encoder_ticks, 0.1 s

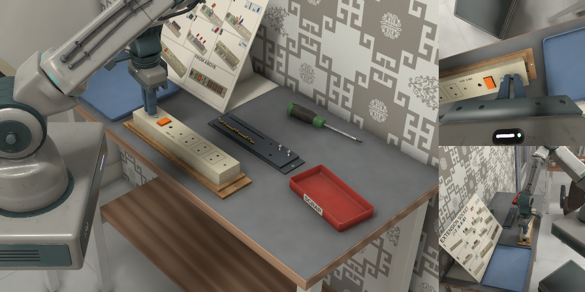R joints -11 52 64 126 -68 50 -91, 251 351 63, 0 0 -100, -52 86 -1, 8. Torso joints 580. Base. Camera 434 -976 951, -1 80 -60, 100 1 -1
1919,2640,2773,3480,1279,2620,1009,8,580,0,0,2048

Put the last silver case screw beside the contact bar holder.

1929,2644,2785,3482,1273,2629,934,0,580,0,0,2048
